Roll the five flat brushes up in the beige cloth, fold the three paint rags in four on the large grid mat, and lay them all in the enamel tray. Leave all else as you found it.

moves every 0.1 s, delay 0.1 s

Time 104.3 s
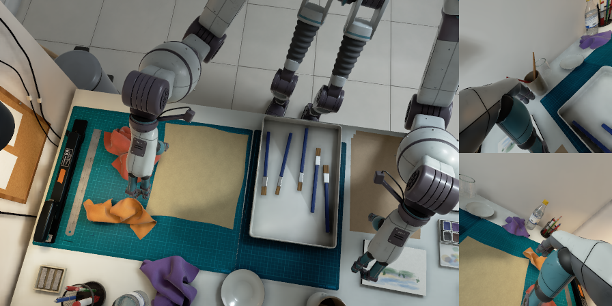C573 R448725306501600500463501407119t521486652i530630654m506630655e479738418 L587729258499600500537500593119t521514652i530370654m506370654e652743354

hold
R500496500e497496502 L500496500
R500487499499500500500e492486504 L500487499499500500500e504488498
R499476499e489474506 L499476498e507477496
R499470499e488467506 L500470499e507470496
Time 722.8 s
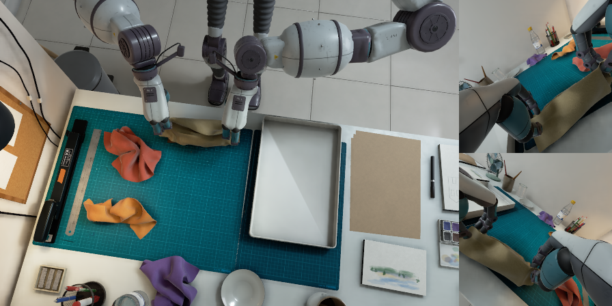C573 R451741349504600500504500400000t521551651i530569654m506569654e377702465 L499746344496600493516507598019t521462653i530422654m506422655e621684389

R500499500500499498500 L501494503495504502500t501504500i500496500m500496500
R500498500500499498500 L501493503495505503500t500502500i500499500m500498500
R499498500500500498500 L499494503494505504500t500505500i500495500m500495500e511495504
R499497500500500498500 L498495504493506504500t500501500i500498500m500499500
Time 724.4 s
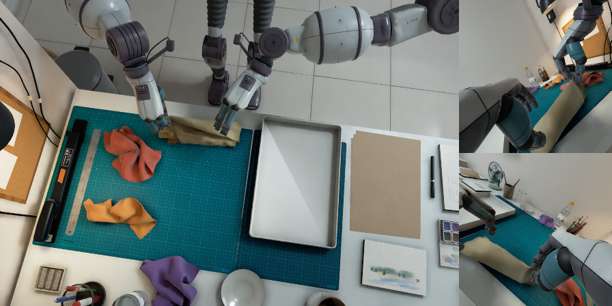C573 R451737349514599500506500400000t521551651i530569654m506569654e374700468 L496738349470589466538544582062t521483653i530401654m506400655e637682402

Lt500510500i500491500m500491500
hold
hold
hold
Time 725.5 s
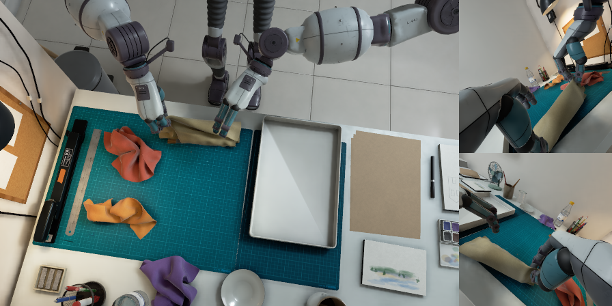C573 R450737349514599500506500400000t521551651i530569654m506569654e374700468 L496738349470589466538544582084t521495653i530390654m506390655e637682402

hold
hold
hold
hold
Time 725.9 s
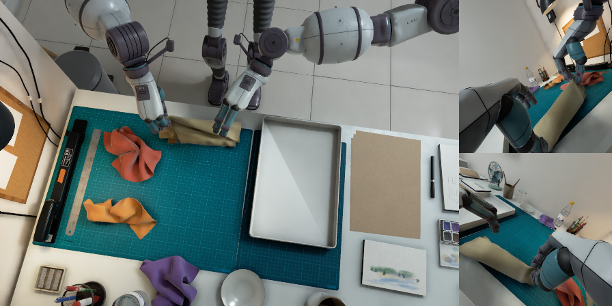C573 R450737349514599500506500400000t521551651i530569654m506569654e374700468 L496738349470589466538544582084t521495653i530390654m506390655e637682402

hold
hold
hold
hold
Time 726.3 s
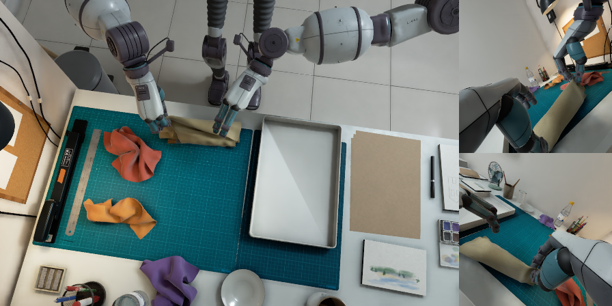C573 R450737349514599500506500400000t521551651i530569654m506569654e374700468 L496738349470589466538544582084t521495653i530390654m506390655e637682402

hold
hold
hold
hold
hold
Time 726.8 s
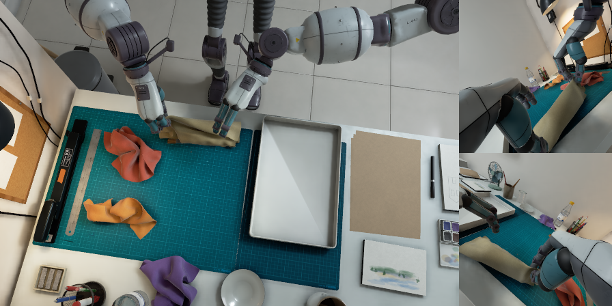C573 R450737349514599500506500400000t521551651i530569654m506569654e374700468 L496738349470589466538544582084t521495653i530390654m506390655e637682402

hold
hold
hold
hold
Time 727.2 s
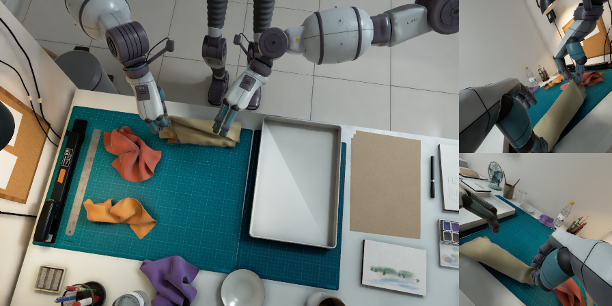C573 R450737349514599500506500400000t521551651i530569654m506569654e374700468 L496738349470589466538544582084t521495653i530390654m506390655e637682402

hold
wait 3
L498501495504498498500t501497500i500502500m500501500
L495502491508496496500t501494500i500504500m500502499e488496482
L493502489509496495500t500496500m500503500
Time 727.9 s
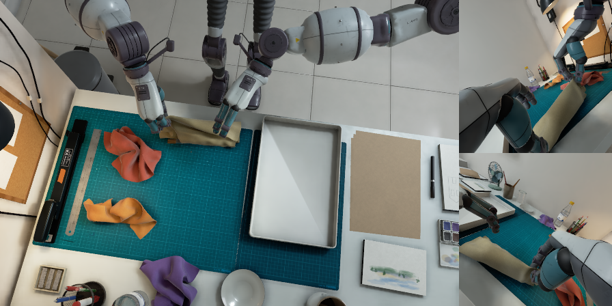C573 R451737349514599500506500400000t521551651i530569654m506569654e374700468 L496738349470589467537543582084t521494653i530390654m506390655e636682401

L494503490510496494500m500501500
L494503490510496494500t500494500i500504500m500503500
L495502490510495494500t500497500
L494502490510495494500t500496500i500504500m500505500
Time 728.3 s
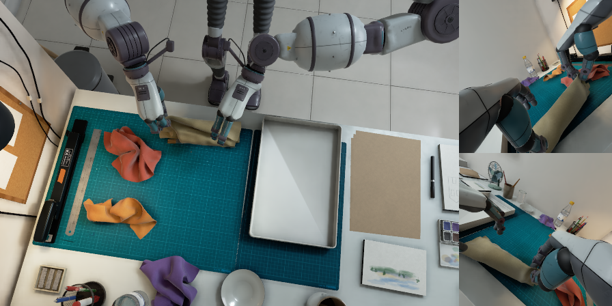C573 R450737349514599500506500400000t521551651i530569654m506569654e374700468 L493740345479596479535527590075t521489653i530395654m506392654e629680393

L495503490509496494500t500497500i500504500m500505500
L494503489509496494500t500496500i500504500m500505500e481495480
L495504490509496494500t500501500i500501500m500500501
L496505493507497496500t500496500i500503500m500501500
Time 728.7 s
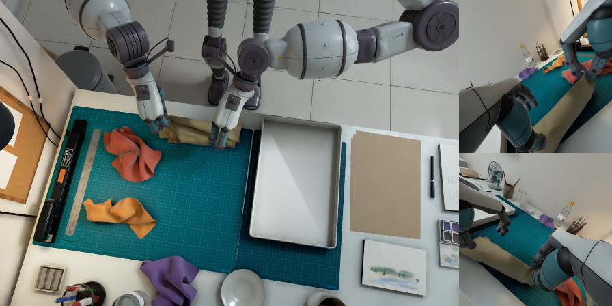C573 R450737349514599500506500400000t521551651i530569654m506569654e374700467 L492742341488599491531512594065t522484653i530400654m506398654e622679386

L499507497504498498500t500499500i500501500m500501500
L500509499502498499500
L500509500502499499500t500495500i500504500m500503500
L500510500502499499500t500499500i500501500
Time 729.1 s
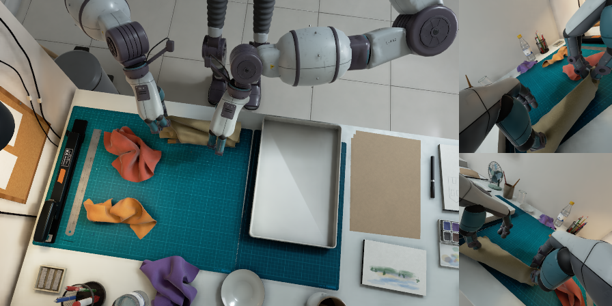C573 R450737349514599500506500400000t521551651i530569654m506569654e374700467 L491744339492600498527504596062t522483653i530402654m506399655e618680383

L500510499502499500500t500497500i500502500m500501500
L500510499502499500500t500502500i500499500m500501500
L500508499501499500500i500499500
L500505500
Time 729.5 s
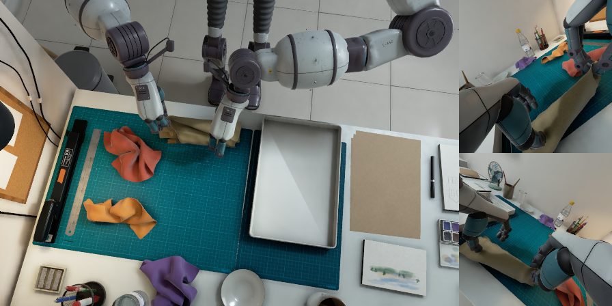C573 R450737349514599500506500400000t521551651i530569654m506569654e374700468 L491748339493600501526501597057t522480653i530404654m506401655e616681383

L500502500
hold
Lt500498500i500502500m500502500
Li500501500m500501500
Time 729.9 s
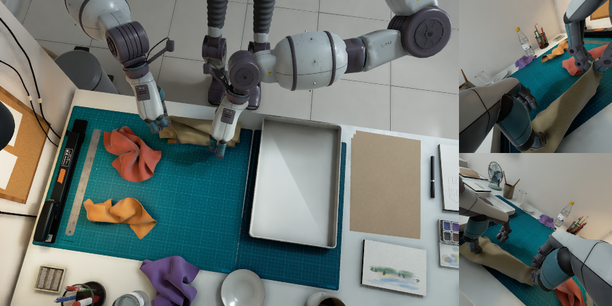C573 R450737349514599500506500400000t521551651i530569654m506569654e374700468 L491750339493600501525501597059t522482653i530403654m506402655e616682383

Lt500494500i500503500m500502500
Lt500498500i500502500m500502500
Lt500497500i500503500
L500500501t499500500i500501500
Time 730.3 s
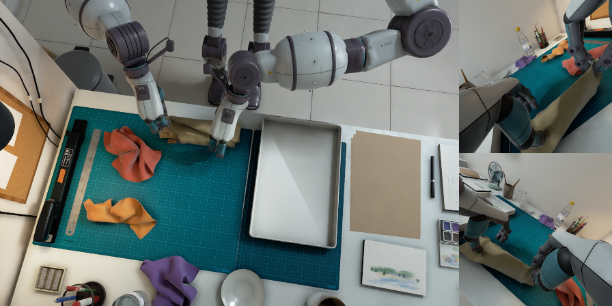C573 R450737349514599500506500400000t521551651i530569654m506569654e374700468 L491750339493600501525501597053t522478653i530405655m506404655e616682383

Lt500501500
Lt500496500i500503500m500502500
Lt500499500i500501500m500501500
Lt500499500i500501500
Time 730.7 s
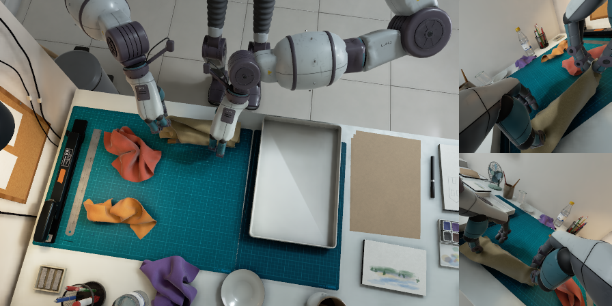C573 R450737349514599500506500400000t521551651i530569654m506569654e374700468 L491750339493600501525501597051t521478653i530407655m506405654e616682384

Lt500495499i500503499m500502499
L500501500t500497500i500503500m500503500
Lt500499500i500501500m500501500
Lt500496500i500502500m500501500
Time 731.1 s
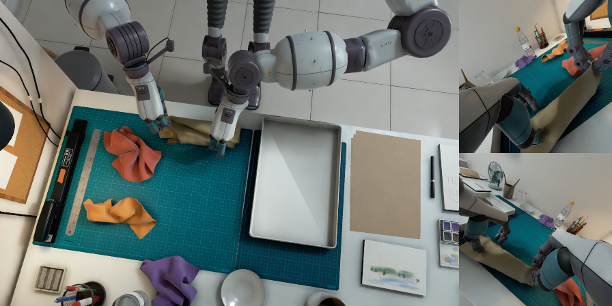C573 R450737349514599500506500400000t521551651i530569654m506569654e374700468 L491750339493600501525501597044t522474653i530410654m506408654e616682384

Lt500499500i500501500m500502500
Lt500498500m500501500
L500500501t500495499i500504500m500502500
Lt500498500i500502500m500502500
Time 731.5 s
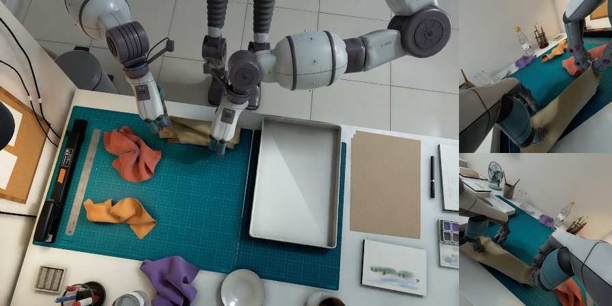C573 R450737349514599500506500400000t521551651i530569654m506569654e374700468 L491750339493600501525501597041t522472653i530411654m506410654e616682384

Lt500501500i500499500m500500501
Lt500498500i500501500m500501500
Lt500501500i500500501
Li500499500
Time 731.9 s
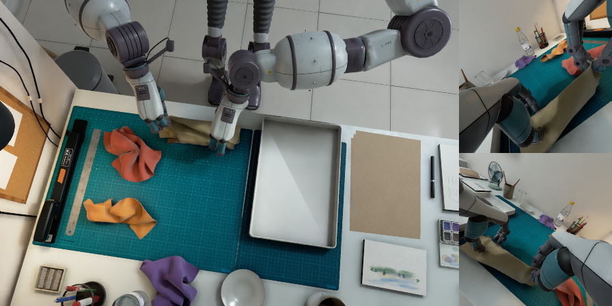C573 R450737349514599500506500400000t521551651i530569654m506569654e374700468 L491750340493600501525501597039t522470653i530412654m506410655e616682384

Lt500496500i500502500m500502500
Lt500500501i500501499m500501500
Lt500501500i500501500
Lt500502500m500502500
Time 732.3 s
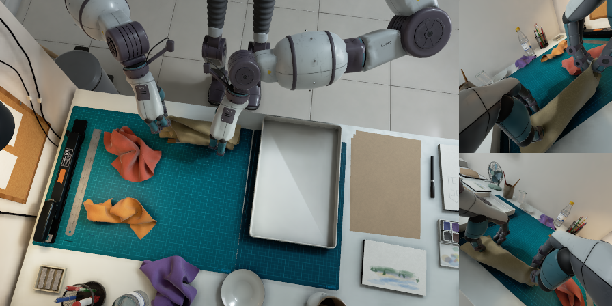C573 R450737349514599500506500400000t521551651i530569654m506569654e374700468 L491750340493600501525501597035t522468653i530414654m506412654e616682384

Lt500498500m500501500
Lt500497500i500503500m500504500
Li500502500m499500500
Lt500499500i500501500m500501500
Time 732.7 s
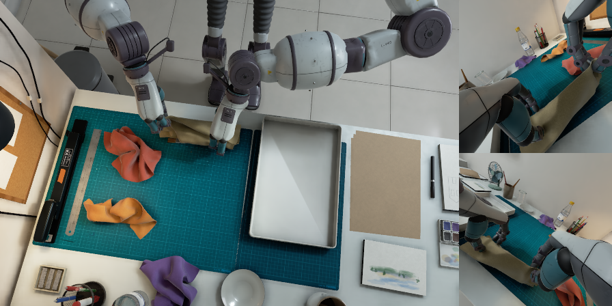C573 R450737349514599500506500400000t521551651i530569654m506569654e374700468 L491750340493600501525501597034t522469653i530414654m506414654e616682384

hold
Lt500496499i500503500m500502500
Lt500499500i500501500m500501500
L500501501t500497500i500504500m500504500
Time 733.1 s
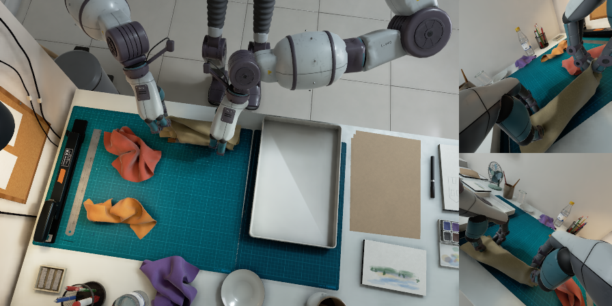C573 R450737349514599500506500400000t521551651i530569654m506569654e374700468 L491750340493600501525501597031t522467653i530416654m506415654e616682384

Lt500499500i500501500m500501500
Lt500495499i500504499m500502500
Lt500499500i500501500m500502500
Lt500499500i500501500m500501500
